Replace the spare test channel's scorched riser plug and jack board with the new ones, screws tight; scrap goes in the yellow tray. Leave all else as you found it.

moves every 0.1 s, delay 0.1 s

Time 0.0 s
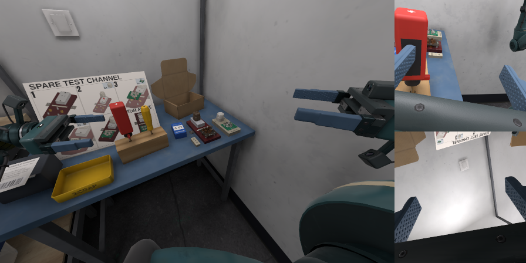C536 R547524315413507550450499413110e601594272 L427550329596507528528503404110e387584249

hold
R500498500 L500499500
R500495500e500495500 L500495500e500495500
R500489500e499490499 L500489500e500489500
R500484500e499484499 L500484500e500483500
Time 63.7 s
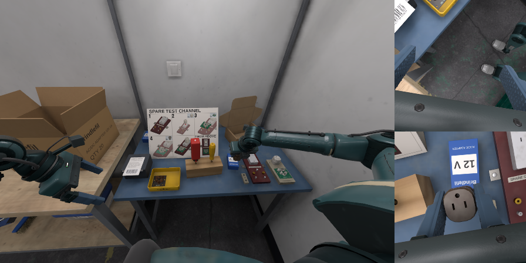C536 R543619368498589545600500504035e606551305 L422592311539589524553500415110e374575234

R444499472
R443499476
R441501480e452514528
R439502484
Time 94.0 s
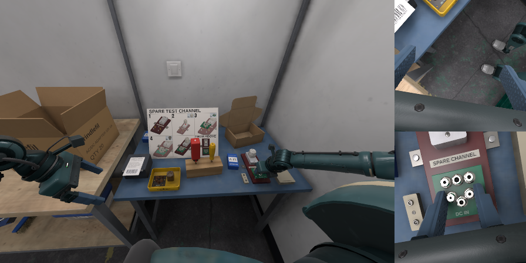C536 R578641360499590543600499504035e617548290 L422592311539589524553500415110e375575234

R500500500
hold
hold
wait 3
R500500500500500500510
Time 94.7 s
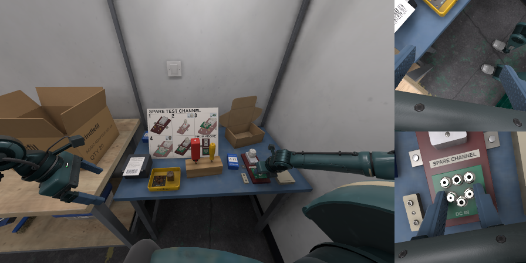C536 R578641360499590543600499504035e617548290 L422592311539589524553500415110e375575234

hold
hold
hold
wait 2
R500487496
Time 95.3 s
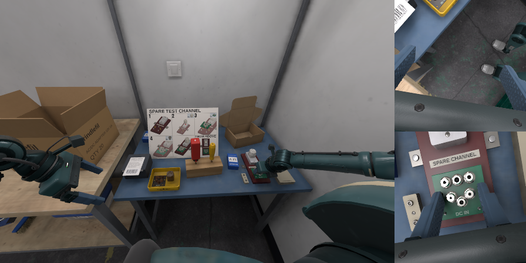C536 R578641360499590543600499504045e617548290 L422592311539589524553500415110e375575234

R499476492499498500474
R495480492497491498500
R489492494496483496500
R487500496494478495500
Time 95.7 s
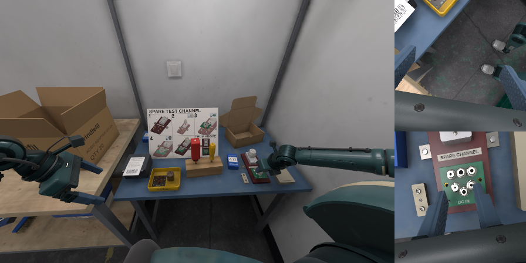C536 R576633358497592540599497513029e619544287 L422592311539589524553500415110e375575234

R486502496493475495500
R487502496493474495500
R489503497494474495500
R490503497494475495500
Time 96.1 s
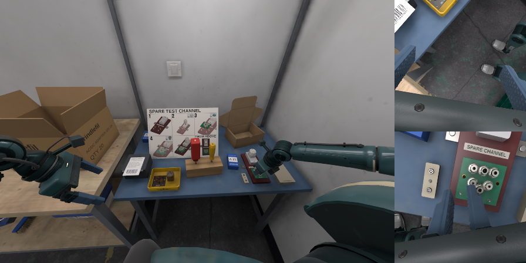C536 R571634356492595529587492549019e618546289 L422592311539589524553500415110e375575234

R490503496493475494500
R490503496493475494500
R490504497494474494500
R490504497494474495500
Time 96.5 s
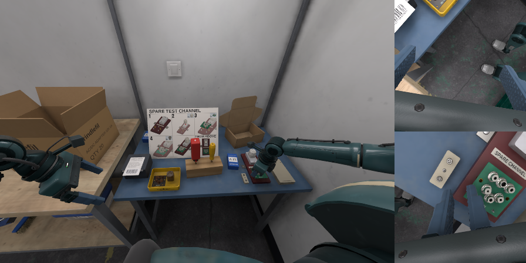C536 R566636354492598516561492579019e615549293 L422592311539589524553500415110e375575234

R490504496493475495500
R490505496494475494500
R490507497494476494500
R493512498495481496500e488506514
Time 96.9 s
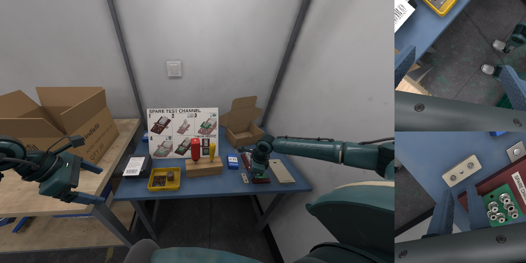C536 R562638352497600505526496596019e611553299 L422592311539589524553500415110e375575234

R496515498497488497500
R498510499
R500504499500499500500
hold
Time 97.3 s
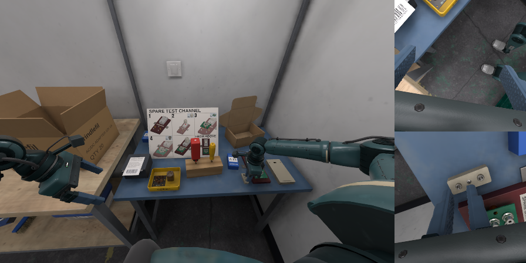C536 R560642352500600500512500599019e607555303 L422592311539589524553500415110e375575234

R500500500500500500500
hold
hold
hold
R500504500
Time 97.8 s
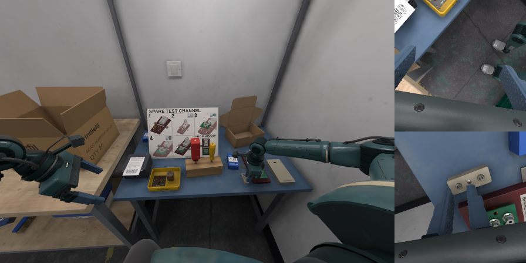C536 R560642352500600500511500599019e607555303 L422592311539589524553500415110e375575234

R501507499
R501508499
R501507500
R500504500
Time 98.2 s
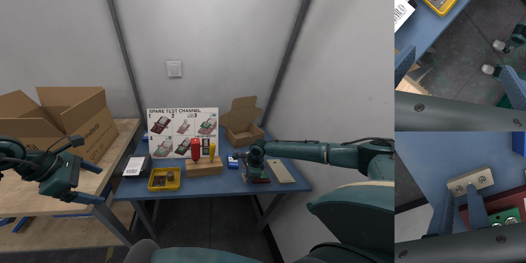C536 R561645352500600500511500599019e607556303 L422592311539589524553500415110e375575234

hold
hold
R500500500500500500482
hold
hold
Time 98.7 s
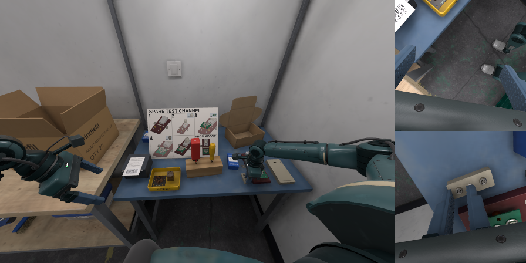C536 R561646352500600500511500599013e606556303 L422592311539589524553500415110e375575234

hold
hold
hold
R500493500
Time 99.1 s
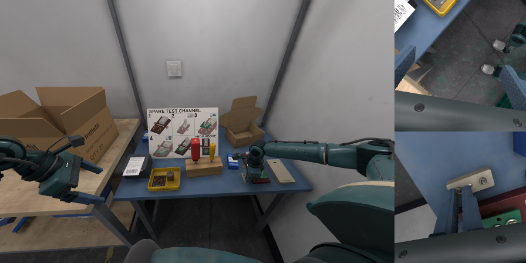C536 R561646352500600500511500599008e606556303 L422592311539589524553500415110e375575234

R502485501
R511480505
R523480510
R538481515
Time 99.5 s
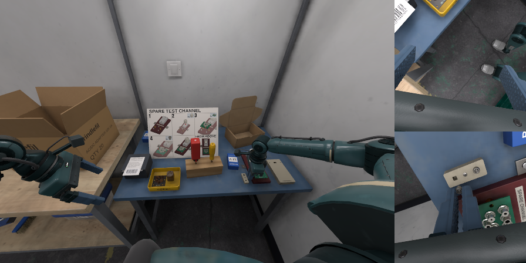C536 R564639353500600501511499599008e608554302 L422592311539589524553500415110e375575234

R548483519
R545489518
R535497513
R520508507
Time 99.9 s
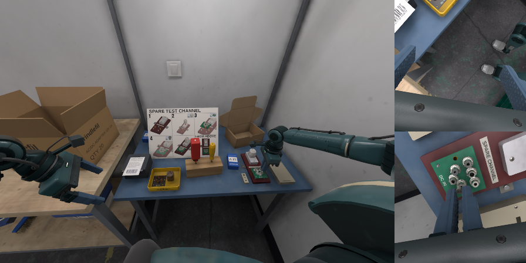C536 R582633360500600500511500599008e612550298 L422592311539589524553500415110e374575234

R507515503
R501511501
R500504500
hold
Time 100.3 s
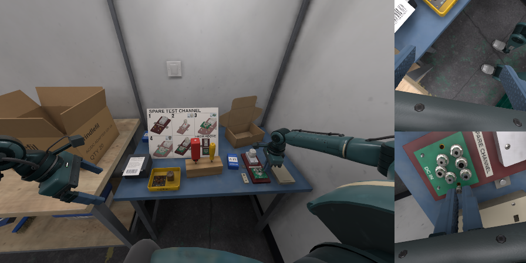C536 R586637362500600500511500599008e611551298 L422592311539589524553500415110e375575234

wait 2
R500501500
R500503500
R499505500
R499506500
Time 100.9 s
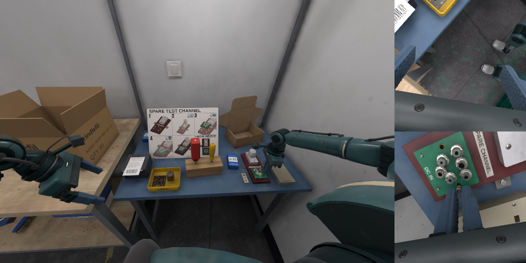C536 R586638362500600500511500599008e611552299 L422592311539589524553500415110e375575234

R500506500
R501505500
R500500500
hold
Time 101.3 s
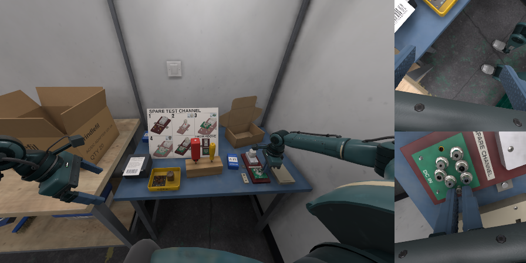C536 R586640362500600501511499599008e611552299 L422592311539589524553500415110e375575234

hold
hold
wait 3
R501502500
R501503500
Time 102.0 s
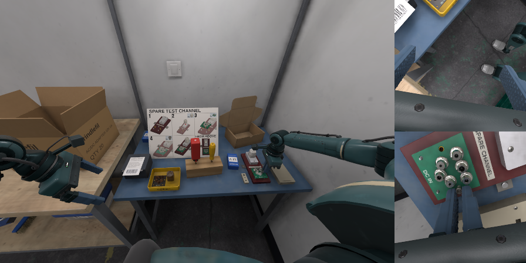C536 R586640362500600500511500599008e611552299 L422592311539589524553500415110e375575234

R500500500
hold
hold
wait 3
R501496500
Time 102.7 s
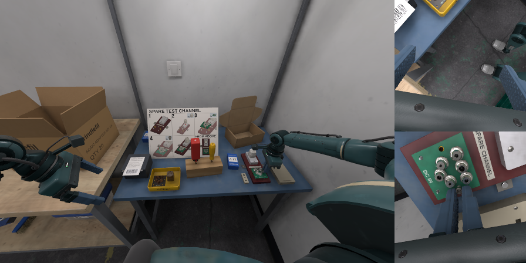C536 R586640362500600500511500599008e611552299 L422592311539589524553500415110e375575234

R501493500
R500495500
hold
hold
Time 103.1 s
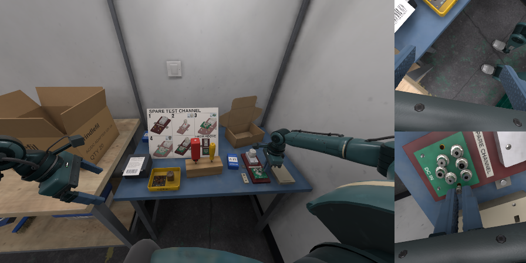C536 R586638362500600500511500599008e611552298 L422592311539589524553500415110e375575234

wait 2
R500501500
R500503500
R500505500
R500505500
R500505500
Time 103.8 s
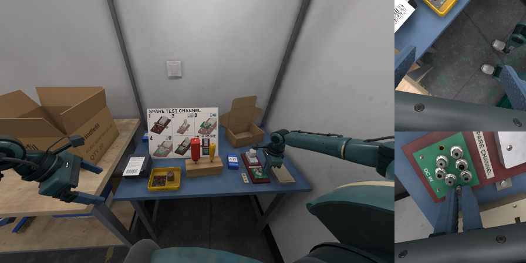C536 R586639362500600500511500599008e611552299 L422592311539589524553500415110e375575234

R500505500
R500504500
R500499500
hold
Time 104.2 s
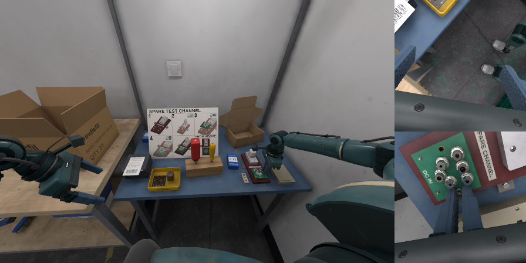C536 R586641362501600500511500599008e611553299 L422592311539589524553500415110e375575234

hold
hold
hold
hold
R500499501500499500511
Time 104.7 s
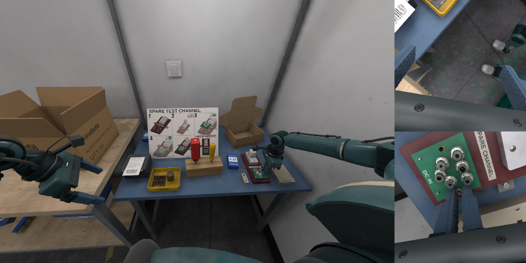C536 R586641361500600500512500599008e611553299 L422592311539589524553500415110e375575234

hold
hold
hold
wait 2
R499491500
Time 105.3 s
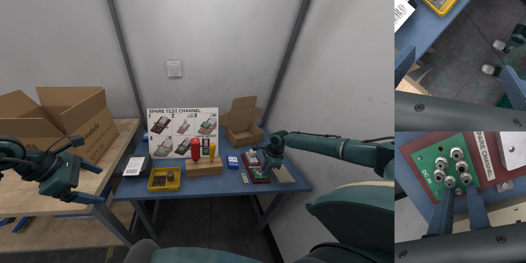C536 R586640362500600500511500599019e611553299 L422592311539589524553500415110e375575234

R497484500500499500500
R486485499500496501500
R473491497499493500500
R458498497500487500500
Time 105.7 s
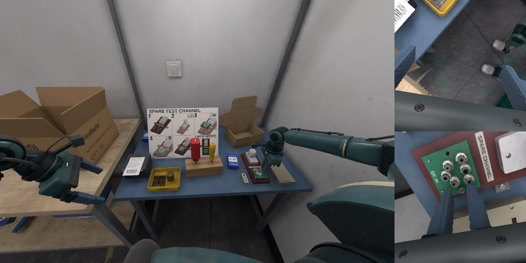C536 R582635361500600500507500600019e611551298 L422592311539589524553500415110e374575234

R449503496500483500500
R451508496500484500500
R460511497500488500500
R476515497499493501500
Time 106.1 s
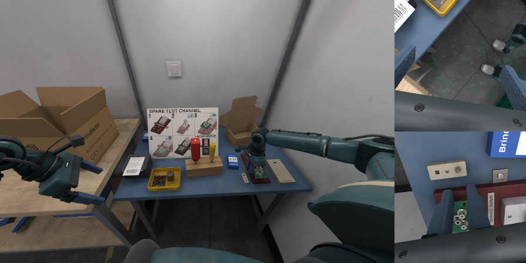C536 R561637360501600500484500599019e606555304 L422592311539589524553500415110e375575234

R490516499500497501500
R498511500
R500504500500500500500
hold
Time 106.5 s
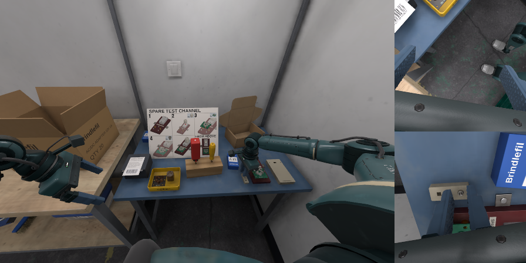C536 R557642359500600500480500598019e602559307 L422592311539589524553500415110e375575234

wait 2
R500504500
R500507499
R500509499
R501507500
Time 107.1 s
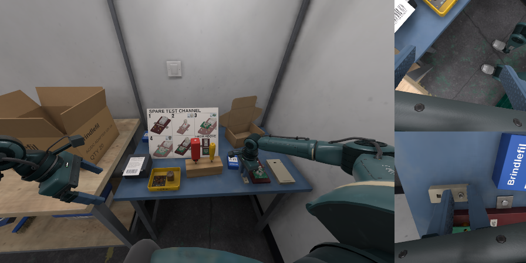C536 R557644359500600500480500598019e602559307 L422592311539589524553500415110e375575234

R500504500
R500501500
hold
R500500500500500500482
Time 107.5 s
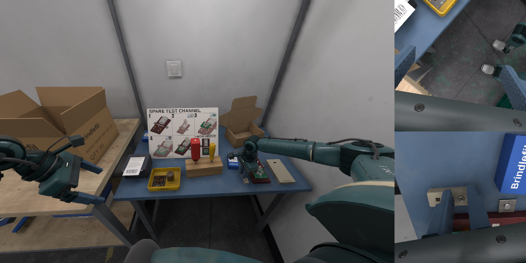C536 R557646359500600500480500598019e601560307 L422592311539589524553500415110e375575234

hold
hold
hold
hold
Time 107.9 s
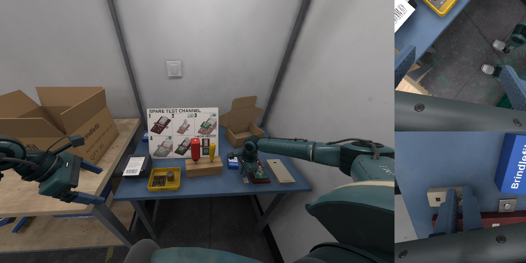C536 R557646359500600500480500598008e601560307 L422592311539589524553500415110e375575234

hold
R500493500
R502486501
R509482502e507488497
R517482502
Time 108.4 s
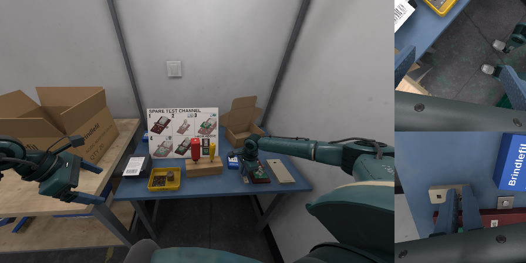C536 R557643359500600500480500598008e602559307 L422592311539589524553500415110e375575234

R525484502
R529487503
R522496502
R511505501
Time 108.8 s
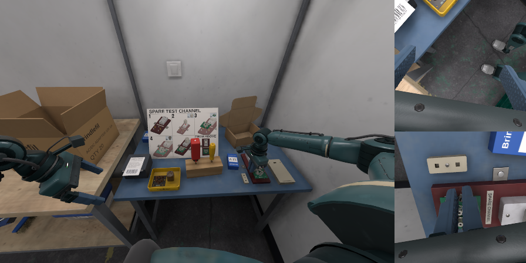C536 R567636360500600500480500598008e607554303 L422592311539589524553500415110e375575234

R504506500
hold
hold
R500500500
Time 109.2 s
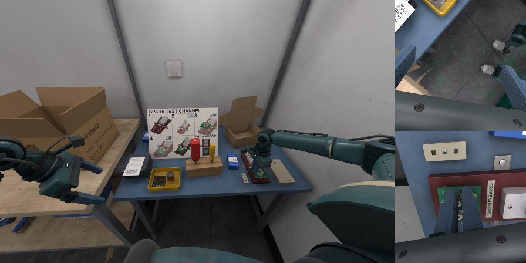C536 R570637361500600500480500598008e608554302 L422592311539589524553500415110e375575234

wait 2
R500501500
R499504500
R499506500
R500506500
R500505500
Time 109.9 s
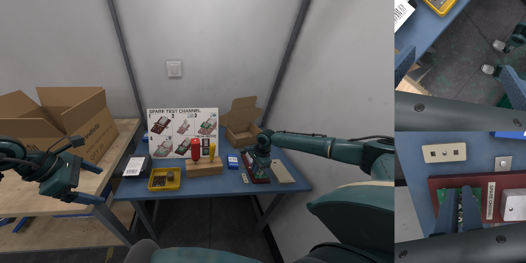C536 R570639361500600500480500598008e607555303 L422592311539589524553500415110e375575234

R500505500
R500505500
hold
R500500500
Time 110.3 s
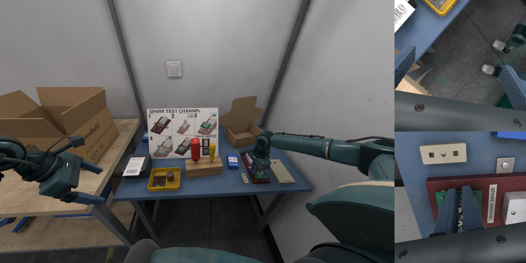C536 R570641361500600500480500598008e607556303 L422592311539589524553500415110e375575234

hold
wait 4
R500500500500500500511
hold
hold
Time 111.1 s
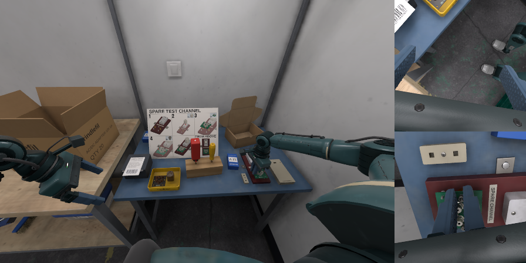C536 R570641361500600500480500598015e607556303 L422592311539589524553500415110e375575234

hold
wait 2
R499491501501500500500
R496481502503500500540
R485475504508500501540
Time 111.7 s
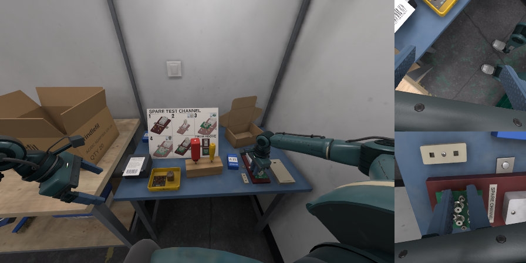C536 R570639361500600501480500598019e607555302 L422592311539589524553500415110e375575234

R473471506514500502540
R462465508518501503538
R455460508519502503500
R453457508517501503500
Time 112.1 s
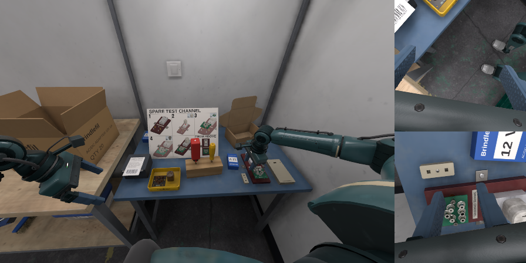C536 R559626363498598520481480596046e610551300 L422592311539589524553500415110e375575234

R453457508513501503500
R455456508508502502500
R456455506
R455456505497501500500e467495532
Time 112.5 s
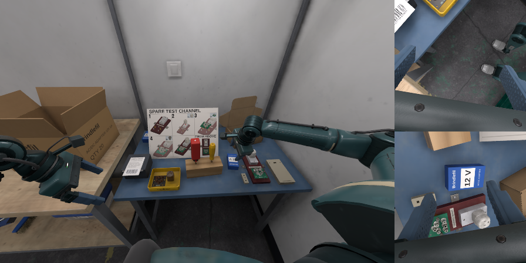C536 R539607366495592539484461591066e605551306 L422592311539589524553500415110e375575234

R454459504492502500500e459491535
R451466504487502499500
R447474503483501498500
R446485501482501497500
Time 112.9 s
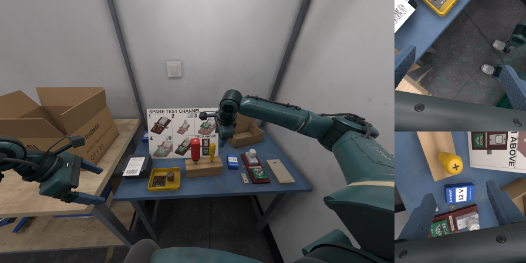C536 R519590368496596529487471595066e588549320 L422592311539589524553500415110e375575234

R451496499482501497500
R466507499486500498500
R483513499491500499500
R495511499
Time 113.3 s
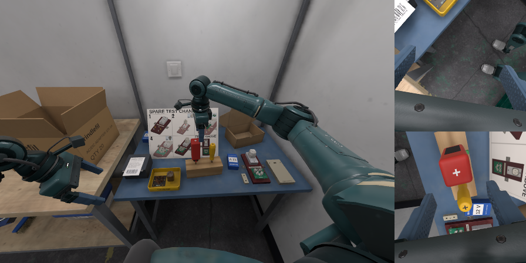C536 R499587368500600503487497599066e563547330 L422592311539589524553500415110e375575234

R499504500
hold
hold
R496513500
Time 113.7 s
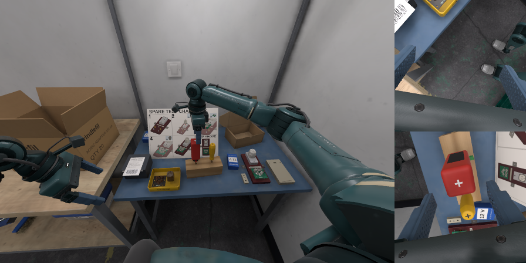C536 R497589368500600500487500599066e560548330 L422592311539589524553500415110e375575234

R492527499
R494535499
R498535499
R500533499e501511498
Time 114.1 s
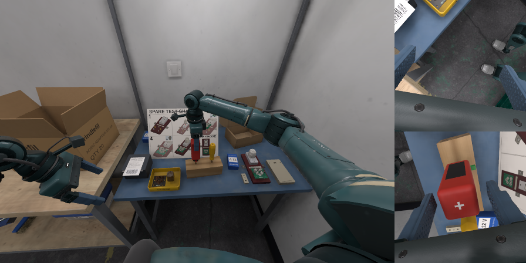C536 R495601368500600500487500599066e559553330 L422592311539589524553500415110e375575234

R500528500
R500516500
R500505500
hold
